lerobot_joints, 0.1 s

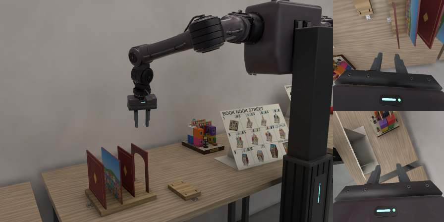R joints 125 78 -116 116 -78 19 61, 431 -297 434, 11 29 -95, 94 -35 0, 42. L joints 104 122 -115 108 -67 -3 58, 279 538 272, 25 -8 -96, 30 95 0, 32. Torso joints 921. Base. Camera -694 1031 532, 83 -52 -19, -54 -84 -2
{"right_j1.pos": 124.7, "right_j2.pos": 77.6, "right_j3.pos": -116.2, "right_j4.pos": 115.7, "right_j5.pos": -78.1, "right_j6.pos": 19.2, "right_j7.pos": 60.6, "right_grip.pos": 38, "left_j1.pos": 104.3, "left_j2.pos": 121.7, "left_j3.pos": -115.1, "left_j4.pos": 107.7, "left_j5.pos": -66.9, "left_j6.pos": -2.8, "left_j7.pos": 57.9, "left_grip.pos": 29, "t1.pos": 920.9, "forward.pos": 0.0, "left.pos": 0.0, "turn_left.pos": 0.0}

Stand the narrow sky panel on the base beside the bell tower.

{"right_j1.pos": 124.7, "right_j2.pos": 77.5, "right_j3.pos": -116.1, "right_j4.pos": 115.6, "right_j5.pos": -78.1, "right_j6.pos": 19.2, "right_j7.pos": 60.6, "right_grip.pos": 38, "left_j1.pos": 103.0, "left_j2.pos": 123.9, "left_j3.pos": -116.5, "left_j4.pos": 101.5, "left_j5.pos": -63.4, "left_j6.pos": -2.5, "left_j7.pos": 58.7, "left_grip.pos": 29, "t1.pos": 920.9, "forward.pos": -0.2, "left.pos": 0.0, "turn_left.pos": 0.0}
